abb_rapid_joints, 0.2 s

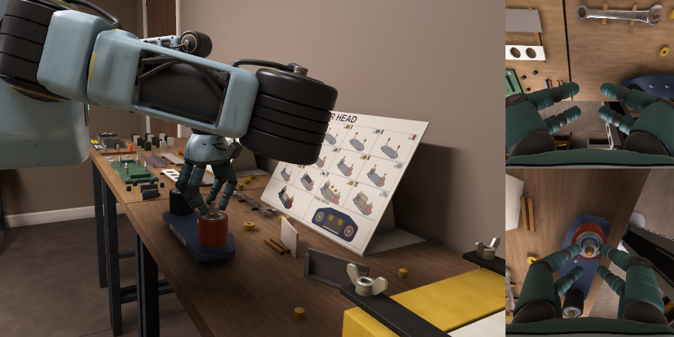R joints 73 37 -81 130 -102 97 77, 324 -76 110, 0 0 -100, -97 -24 0, 25, tips 18 -20 131, 19 21 131, -19 18 130, -19 -18 130. L joints 106 66 -96 116 -80 94 -39, 423 261 205, 0 -1 -100, 2 -100 1, 24, tips 19 20 109, 19 -20 109, -19 -19 109, -19 20 109. Torso joints 735. Base. Camera 62 -745 334, 46 86 -21, 88 -47 3
T_ROB_R: MoveAbsJ [73.1,37.4,-81.4,129.6,-101.6,97.0,76.8], vmax, fine, tool0;
T_ROB_R: g_MoveTo 25.0;
T_ROB_R: Set_thumb [18.5,-20.4,131.0];
T_ROB_R: Set_index [18.6,20.8,131.3];
T_ROB_R: Set_middle [-18.6,18.5,130.2];
T_ROB_R: Set_ring [-18.6,-18.2,130.2];
T_ROB_L: MoveAbsJ [105.9,66.0,-96.2,115.7,-80.5,94.3,-39.3], vmax, fine, tool0;
T_ROB_L: g_MoveTo 23.7;
T_ROB_L: Set_thumb [18.6,19.9,109.2];
T_ROB_L: Set_index [18.6,-20.0,109.4];
T_ROB_L: Set_middle [-18.6,-19.5,109.1];
T_ROB_L: Set_ring [-18.6,19.5,109.3];
Set_torso [734.7];
Set_base [0.0,0.0,0.0];

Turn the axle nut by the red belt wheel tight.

T_ROB_R: MoveAbsJ [74.7,39.2,-83.2,132.3,-100.9,95.6,41.1], vmax, fine, tool0;
T_ROB_R: g_MoveTo 24.9;
T_ROB_R: Set_thumb [18.5,-20.4,131.5];
T_ROB_R: Set_index [18.6,20.5,131.2];
T_ROB_R: Set_middle [-18.6,20.7,131.0];
T_ROB_R: Set_ring [-18.6,-20.5,131.0];
T_ROB_L: g_MoveTo 23.9;
T_ROB_L: Set_thumb [18.6,20.1,109.2];
T_ROB_L: Set_index [18.6,-20.2,109.3];
T_ROB_L: Set_middle [-18.6,-19.4,109.2];
T_ROB_L: Set_ring [-18.6,19.5,109.4];
